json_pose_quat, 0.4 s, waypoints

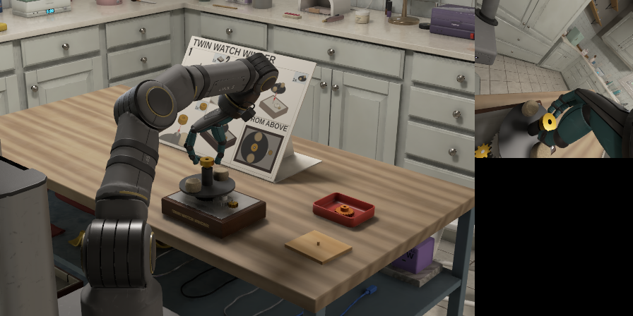R 470 211 129, 0 0 -100, -55 84 0, 32, tips 13 17 105, 20 61 105, 6 62 105. Base. Camera -614 -857 732, 69 62 -37, 67 -74 0
{"arm": {"position": [0.470, 0.211, 0.129], "rotation": [0.002, -0.286, 0.958, 0.000], "gripper": 0.032, "thumb": [0.013, 0.017, 0.105], "index": [0.020, 0.061, 0.105], "middle": [0.006, 0.062, 0.105]}, "base": [0.000, 0.000, 0.000]}

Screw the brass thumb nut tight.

{"arm": {"position": [0.471, 0.211, 0.129], "rotation": [0.002, -0.260, 0.966, -0.001], "gripper": 0.011, "thumb": [0.013, 0.025, 0.104], "index": [0.020, 0.055, 0.105], "middle": [0.005, 0.056, 0.105]}}
